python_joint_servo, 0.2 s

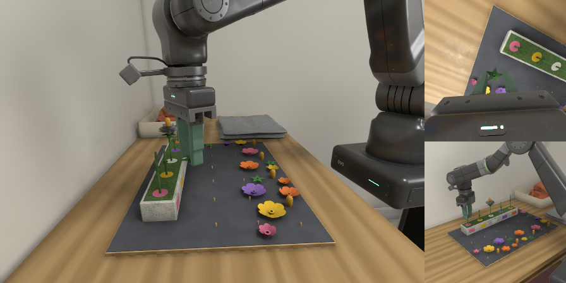R joints -19 48 62 0 70 -2, 655 136 154, 0 0 -100, 36 -93 0, 34. Torso joints 441. Camera 673 522 309, -14 -94 -33, -99 16 -3
arm.servo_j([-0.330, 0.832, 1.084, 0.005, 1.226, -0.043])
arm.gripper.move(0.034)
torso.move(0.441)

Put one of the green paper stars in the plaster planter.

arm.servo_j([-0.276, 0.869, 0.933, 0.002, 1.333, -0.166])
arm.gripper.move(0.033)
